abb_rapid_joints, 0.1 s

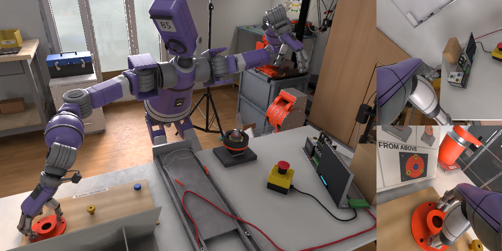R joints 116 73 -88 64 57 -66 68, 539 -646 30, 0 0 -100, 39 -92 0, 62, tips 15 8 125, 24 85 125, 6 85 125, -10 40 66. L joints 152 82 -61 119 89 -115 51, 380 372 335, 0 0 -100, -94 -34 0, 96, tips 15 12 123, 21 -106 124, 4 -106 125, -13 -107 122. Torso joints 296. Base. Camera 1212 -469 688, -79 35 -50, 41 91 -1
T_ROB_R: MoveAbsJ [116.2,72.9,-88.1,63.9,56.6,-65.7,67.6], vmax, fine, tool0;
T_ROB_R: g_MoveTo 61.8;
T_ROB_R: Set_thumb [14.7,8.4,124.5];
T_ROB_R: Set_index [23.6,85.3,125.1];
T_ROB_R: Set_middle [6.5,85.2,125.2];
T_ROB_R: Set_ring [-9.9,40.1,65.9];
T_ROB_L: MoveAbsJ [151.6,81.9,-61.2,119.2,89.2,-115.5,50.9], vmax, fine, tool0;
T_ROB_L: g_MoveTo 96.0;
T_ROB_L: Set_thumb [15.1,12.0,123.1];
T_ROB_L: Set_index [21.1,-105.7,124.2];
T_ROB_L: Set_middle [4.0,-106.2,125.3];
T_ROB_L: Set_ring [-12.5,-106.9,121.6];
Set_torso [295.9];
Set_base [0.0,0.0,0.0];

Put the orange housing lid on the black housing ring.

T_ROB_R: MoveAbsJ [116.2,72.9,-88.0,63.8,56.6,-65.8,67.6], vmax, fine, tool0;
T_ROB_R: g_MoveTo 53.9;
T_ROB_R: Set_thumb [14.7,14.4,124.5];
T_ROB_R: Set_index [23.6,78.3,125.1];
T_ROB_R: Set_middle [6.5,79.2,125.2];
T_ROB_R: Set_ring [-9.9,40.1,66.1];
Set_base [-0.1,0.2,0.0];
